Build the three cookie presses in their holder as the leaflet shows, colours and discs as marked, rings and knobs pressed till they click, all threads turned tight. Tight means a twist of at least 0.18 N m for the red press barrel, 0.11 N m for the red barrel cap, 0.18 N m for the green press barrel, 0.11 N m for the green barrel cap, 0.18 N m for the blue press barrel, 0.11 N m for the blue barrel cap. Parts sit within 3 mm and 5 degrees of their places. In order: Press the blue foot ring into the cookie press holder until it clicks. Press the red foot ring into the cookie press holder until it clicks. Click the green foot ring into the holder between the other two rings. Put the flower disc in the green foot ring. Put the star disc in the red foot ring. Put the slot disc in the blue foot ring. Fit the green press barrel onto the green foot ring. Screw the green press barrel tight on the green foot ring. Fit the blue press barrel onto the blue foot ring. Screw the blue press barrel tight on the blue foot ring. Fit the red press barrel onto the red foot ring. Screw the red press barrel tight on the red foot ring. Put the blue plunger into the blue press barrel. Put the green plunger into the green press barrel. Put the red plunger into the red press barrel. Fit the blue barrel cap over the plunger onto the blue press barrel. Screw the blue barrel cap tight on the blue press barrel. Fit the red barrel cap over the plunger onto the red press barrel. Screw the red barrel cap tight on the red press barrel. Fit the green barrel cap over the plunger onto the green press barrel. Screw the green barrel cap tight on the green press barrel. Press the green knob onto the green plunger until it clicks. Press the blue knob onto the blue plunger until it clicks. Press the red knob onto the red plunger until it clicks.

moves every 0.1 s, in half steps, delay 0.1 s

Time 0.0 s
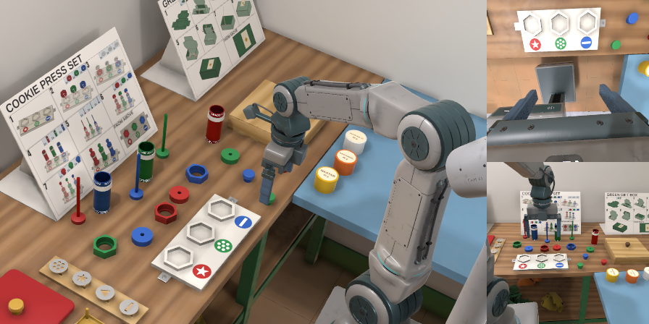C540 R555782561500600500544500590110e602687496

hold
B505500496
B517500487
B533499473
R495502504 B547498461
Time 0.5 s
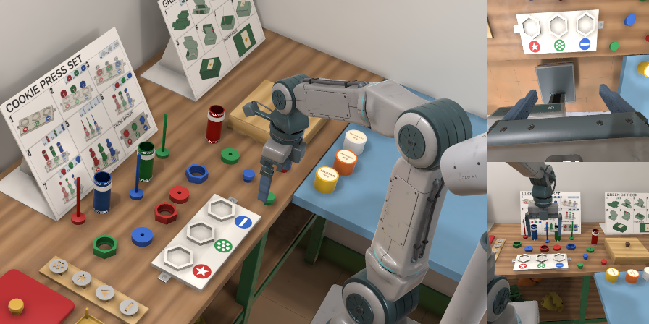C540 R553782565500600500546500589110e597687499

R498502503 B555498454
B558498454
B554498457
B544498464
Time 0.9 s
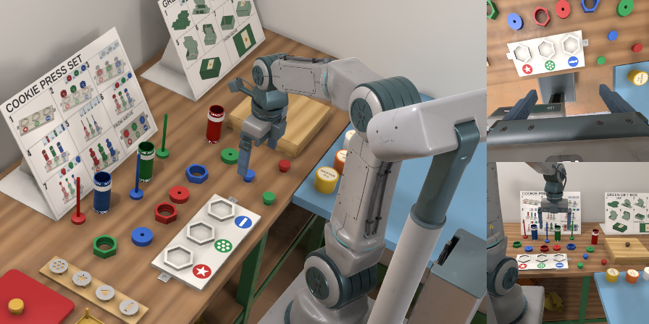C540 R544782582500600500556500583110e584687510

B528499477
B512500492
R502498496
hold
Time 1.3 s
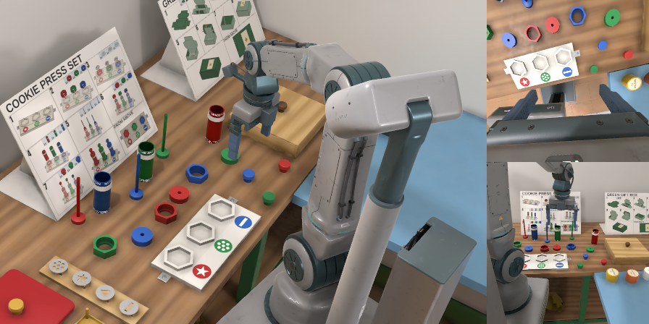C540 R541782591500600499561500579110e574687519

hold
hold
hold
R500498500
R496492505500502500500
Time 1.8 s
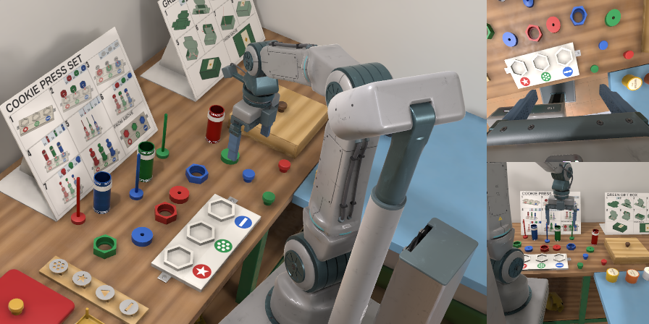C540 R541782591500600500561500579110e574687518

R490488513500504500495
R477500534500508500500
R462518553500514500487
R452546567500522500500
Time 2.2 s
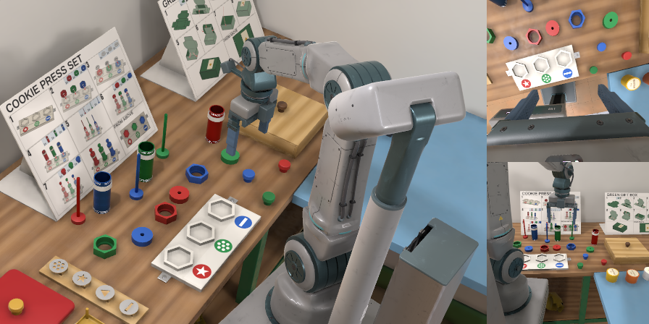C540 R539781594500600500563500578105e573687521

R449570570500530500488
R452586569500534500500
R452594567502536501496
R456598564502536501500
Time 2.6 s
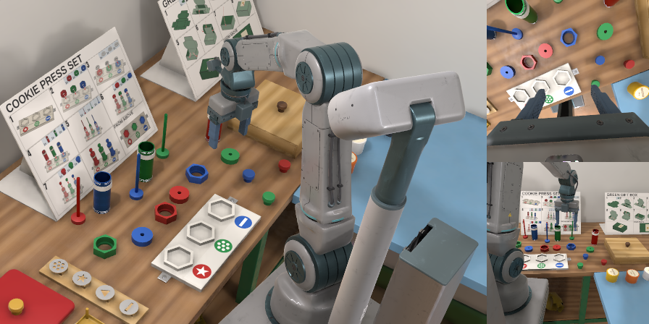C540 R528796609500600499579501562076e558694544

R457602560502536501500
R460602555502530501500
R465598548502524501500
R476576536
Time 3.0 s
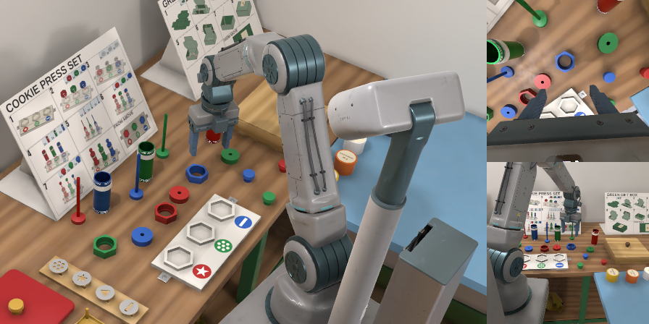C540 R519816621500600499591500542076e546705560

R486550522502506501500
R494524508
hold
R500500500
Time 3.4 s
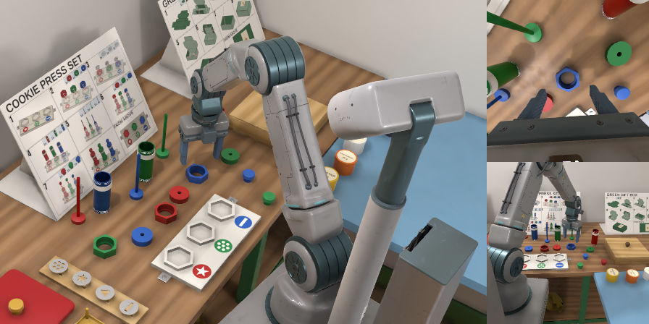C540 R516826625500600500592500538076e543709565

hold
hold
hold
R499512502
R500528504500498500497
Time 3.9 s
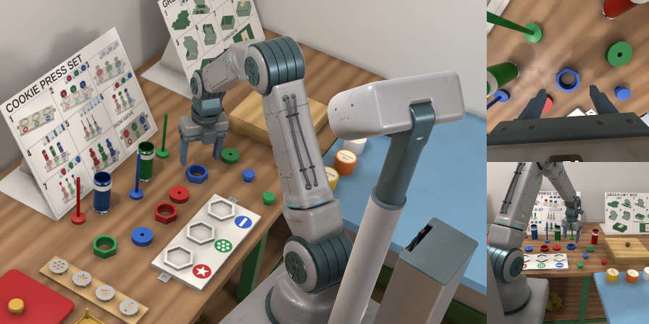C540 R516826625500600500592500538076e543709565

R500546506
R500552506500498500493
R498544504
R499530502
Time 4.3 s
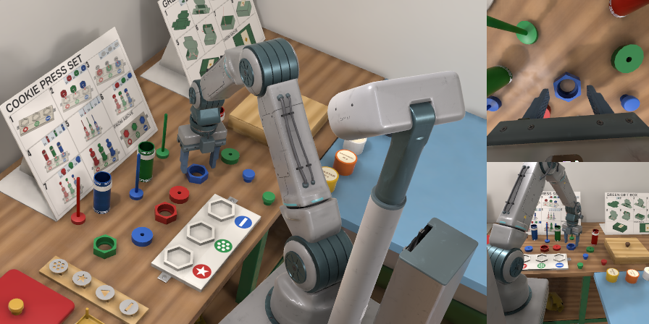C540 R516836626500600499592500539066e541714570

R500514500
hold
hold
R500500500500500500470
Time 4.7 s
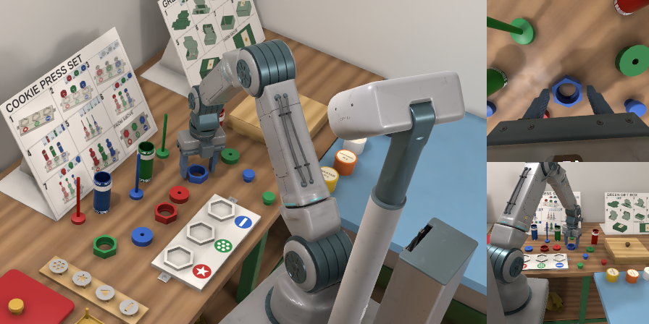C540 R516837626500600500592500539066e540715571

hold
hold
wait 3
R500488500
R502474496
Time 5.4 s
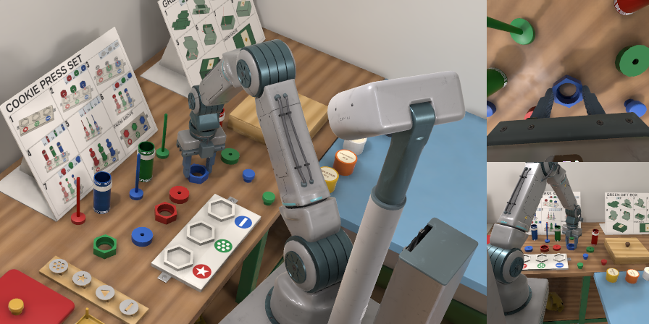C540 R516837626500600500592500539049e540715571

R510454482500508500500
R521440461500518500500
R536436426500530500500
R547446398500540500500
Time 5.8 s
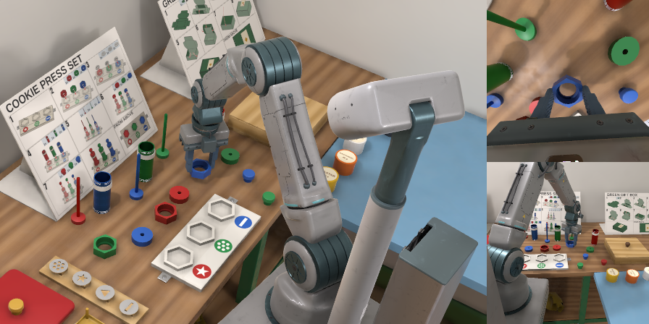C540 R519828621500600500595500532049e545705561

R555474384498544499500
R557500390498540499500
R549524421498526499500
R532530455498514499500
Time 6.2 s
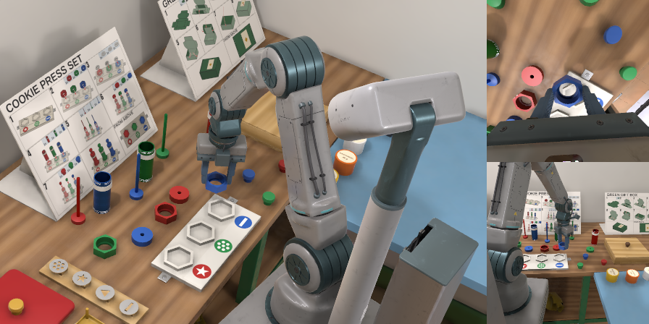C540 R529823601500600500600500507049e550697548

R515522485
hold
R501500498
hold
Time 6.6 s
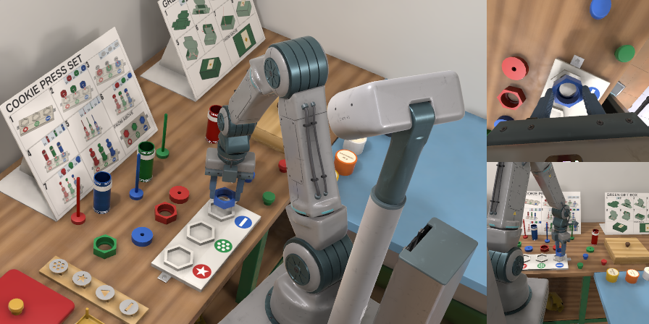C540 R533827596500600499600500500049e551697548

R500502500
R498506499
R497510497
R496516494502498501500
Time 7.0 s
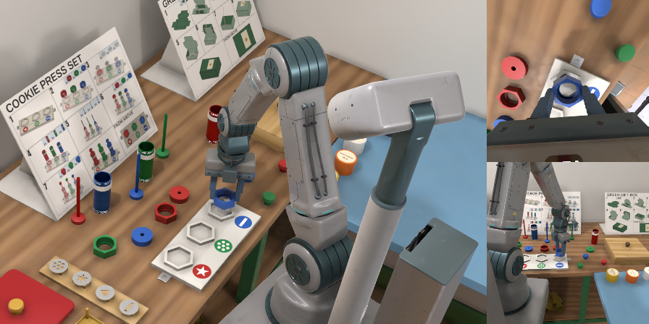C540 R533828595500600499600500500049e550697548

R496520494
R498522495
R499518497
R499514497
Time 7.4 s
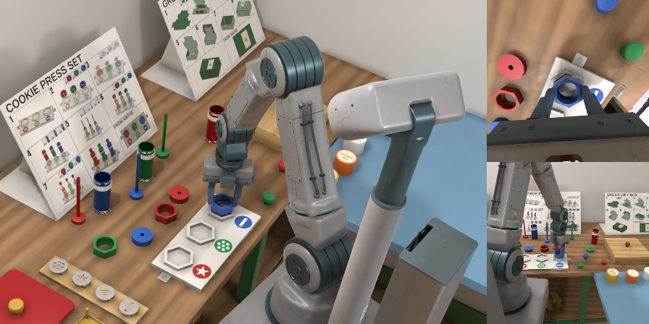C540 R532831594500600500600500501049e549698550

R500508500
R500504500
hold
hold
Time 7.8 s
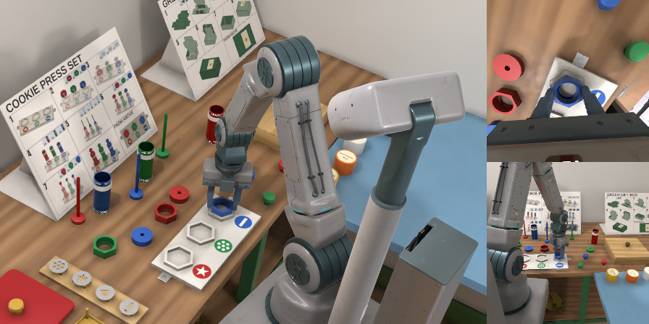C540 R532833594500600500600500501049e548699551

R500504500
R500508500
R500512500
R501514498
R501518498
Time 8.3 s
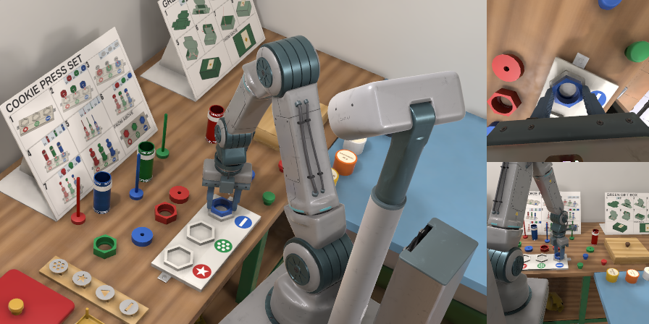C540 R532834594500600500600500501049e547700552

R501522498
hold
hold
R499514497
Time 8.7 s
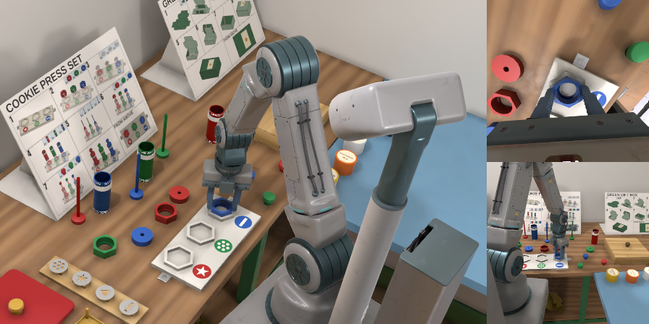C540 R532834594500600500600500501049e547700553

R499508497
R499502497
R499498497
hold
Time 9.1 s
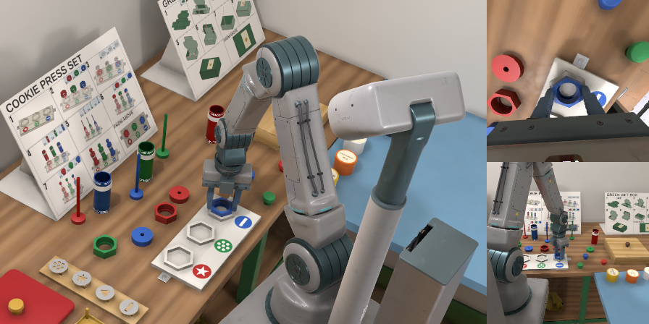C540 R532834594500600500600500501049e547700552

hold
R500500500500500500500
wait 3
R500500500500500500515
hold
hold
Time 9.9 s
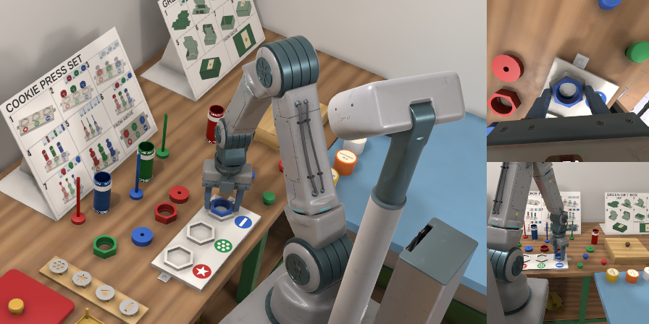C540 R532834594500600500600500501064e547700552

hold
R500498500
R501490498
R499478497
R488458497498496499503
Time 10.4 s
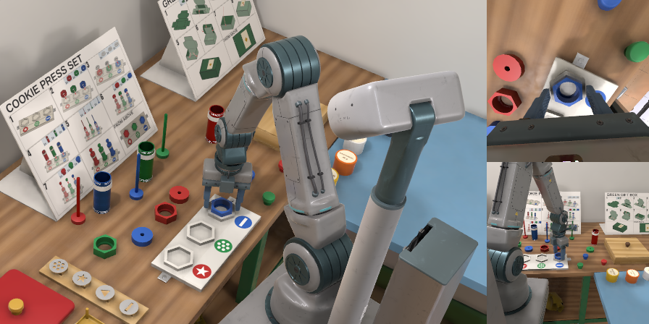C540 R532833594500600500600500501064e548700552

R469438496498494499510
R437436491500490500500
R401450482500488500500
R379482479500486500500
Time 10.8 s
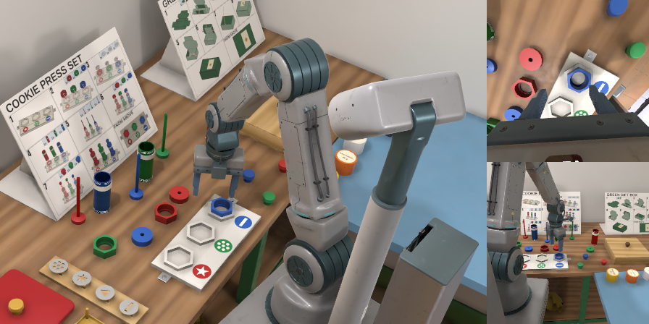C540 R520821592500600500600500508074e549696542

R375514478500486500500
R403532483500490500500
R437534489500494500503
R471522496
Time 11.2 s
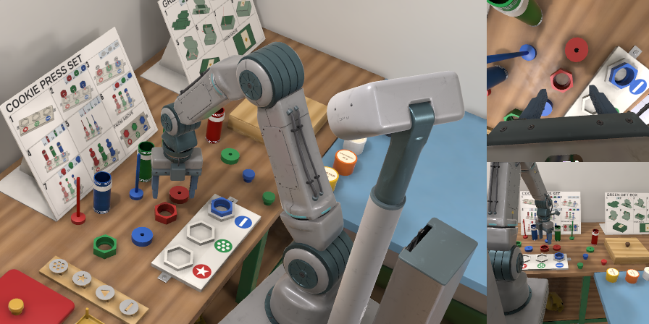C540 R500825588501600500599499515074e537700544

hold
hold
hold
hold
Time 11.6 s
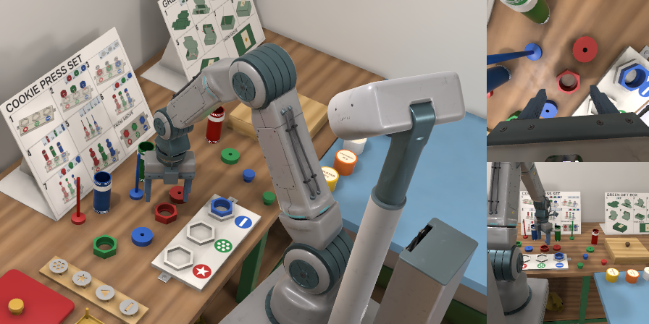C540 R499826588500600500599500515077e536701544

hold
R500512500
R502526501500500500497
R501542503
R501548503500500500492
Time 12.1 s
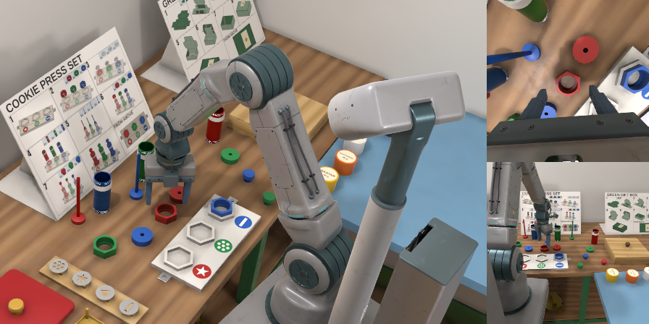C540 R499830588500600500599500515074e535702545

R502542501
R502528501
R502512501
hold
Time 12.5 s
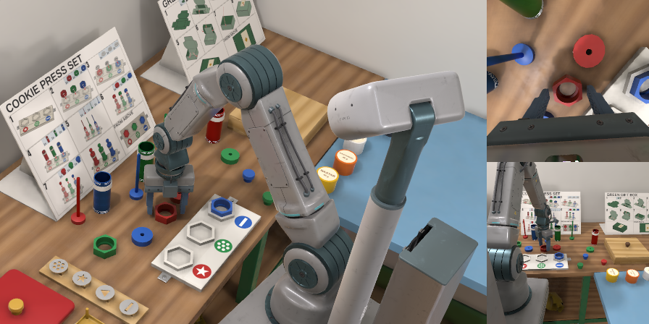C540 R499837589500600500599500515066e531706550

R500502500
R500500500500500500470
R500500500
hold
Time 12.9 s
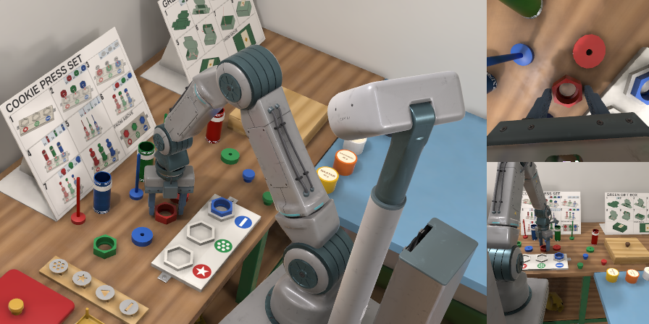C540 R499837589500600500599500515049e531706550

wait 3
R500488500
R502476496
R511454479500502500500
R522438453500506500500
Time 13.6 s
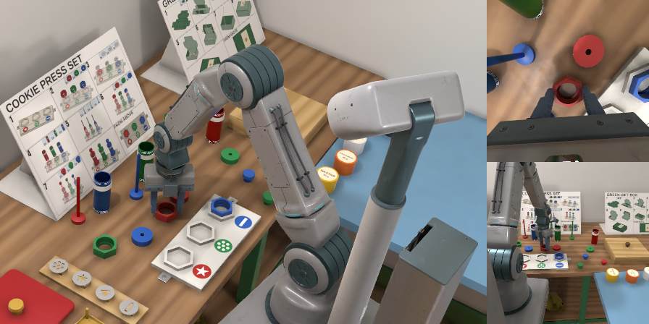C540 R499835588500600500599500515049e532705549

R529436415500512500500
R532448383500514500500
R529480369500514500500
R525510374498512499500
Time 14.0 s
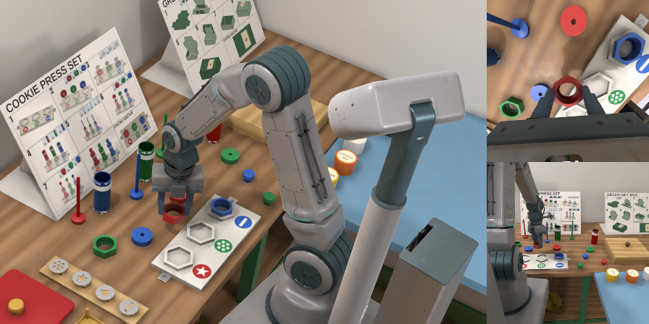C540 R505823573500600501600500508049e543695534

R519532408498510499500
R512536446
R505524478
hold
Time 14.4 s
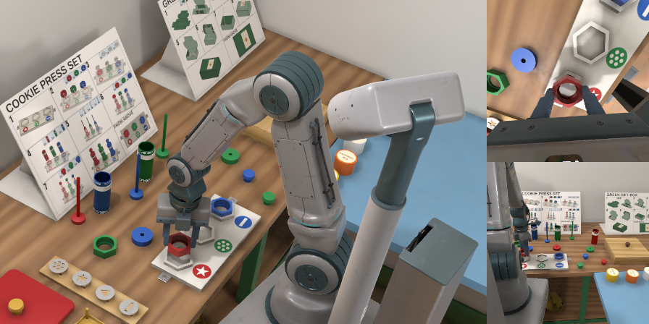C540 R509828554500600501600500502049e545693527

R500500500
hold
hold
R500506500
R500512500
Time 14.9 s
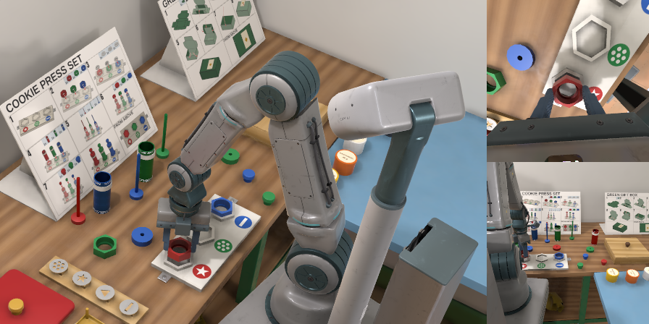C540 R509829553500600500600500502049e544694527

R502518501
R502518501
R502516501
R500510500
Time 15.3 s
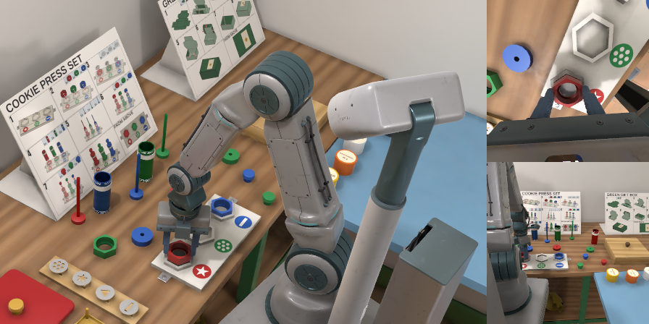C540 R509832553500600500600500502049e541695529

hold
hold
hold
R500504500
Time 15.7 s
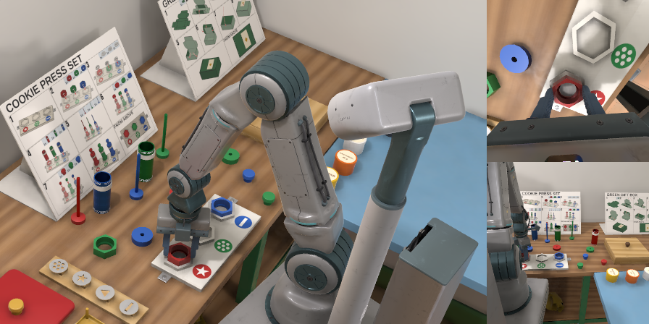C540 R509833553500600500600500502049e540695530

R500508500
R500512500
R500514500
R500518500
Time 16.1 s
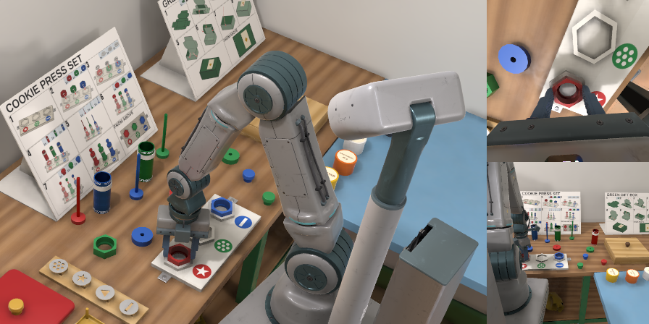C540 R509834553500600500600500502049e539696530

R500520500
R500520500
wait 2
R500514500
R500506500
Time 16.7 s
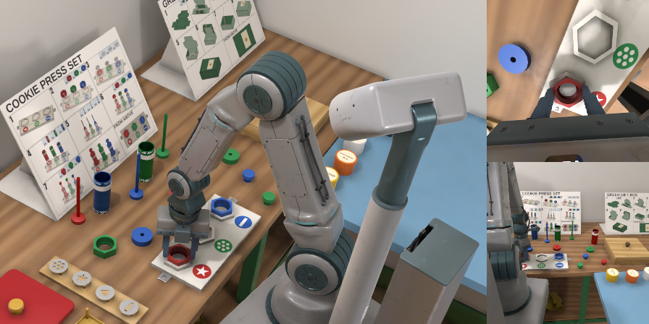C540 R509834553500600500600500502049e539696530

R500502500
R500496500
hold
hold
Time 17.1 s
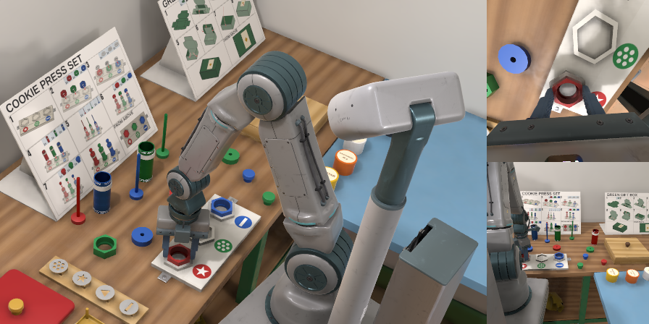C540 R509834553500600500600500502049e539696530

R500500500
hold
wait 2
R500500500500500500515
hold
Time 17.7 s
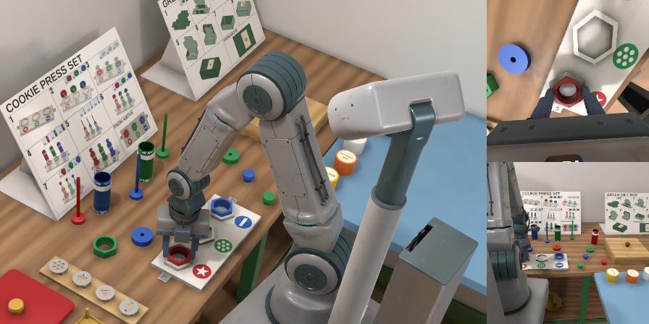C540 R509834553500600500600500502054e539696530

hold
R500490500
R500478500
R492460494
